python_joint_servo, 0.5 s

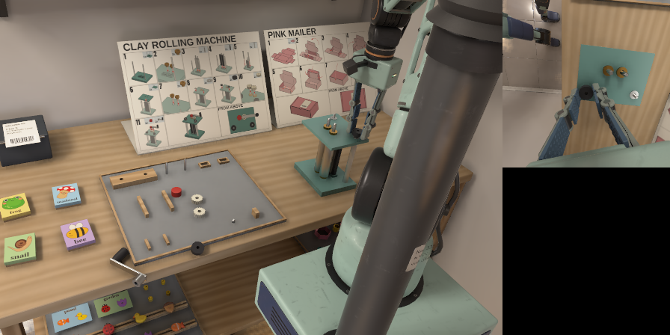R joints 54 27 21 103 -11 53 -137, 411 -288 181, 0 1 -100, 94 33 0, 27. Torso joints 417. Base. Camera -280 430 698, 70 -43 -57, -47 -88 9
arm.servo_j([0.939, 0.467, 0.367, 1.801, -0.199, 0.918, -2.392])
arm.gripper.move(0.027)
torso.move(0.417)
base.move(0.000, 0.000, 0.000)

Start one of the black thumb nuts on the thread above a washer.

arm.servo_j([0.741, 0.440, 0.111, 1.813, -0.050, 0.891, -1.341])
arm.gripper.move(0.000)
